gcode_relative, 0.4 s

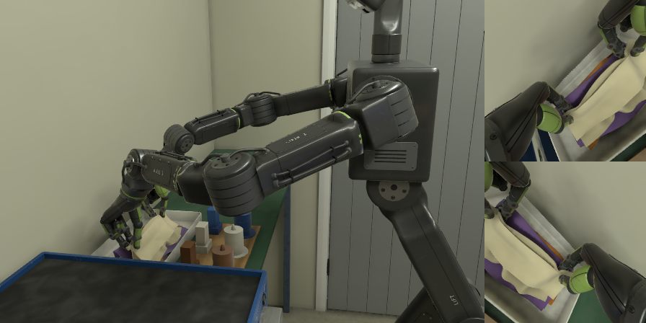R 605 -5 56, -18 -3 -98, 97 18 -18, 0, tips 13 39 123, 25 52 126, 7 54 126, -10 43 56, -22 42 50. L 604 178 57, -17 2 -99, -97 19 17, 2, tips 15 -33 125, 24 -51 126, 7 -50 127, -10 -43 56, -22 -42 51. Base. Camera 151 1067 532, 19 -94 -28, -98 -19 -2

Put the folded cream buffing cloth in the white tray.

T1 G91 G1 X0.6 Y-0.3 Z1.5 A0.1 B-0.4 C0.0 S0.0
T1 M100 (thumb) -3.5 -34.1 17.2
T1 M100 (index) 5.5 28.7 10.1
T1 M100 (middle) 2.6 28.7 11.2
T1 M100 (ring) 0.5 -1.5 4.4
T1 M100 (little) 0.3 -0.2 2.4
T2 G91 G1 X1.7 Y-0.2 Z1.6 A0.1 B-0.5 C0.0 S0.0
T2 M100 (thumb) -4.0 35.8 17.3
T2 M100 (index) 7.3 -29.8 11.1
T2 M100 (middle) 3.0 -30.8 12.1
T2 M100 (ring) 0.0 0.7 4.6
T2 M100 (little) 0.6 2.0 3.0
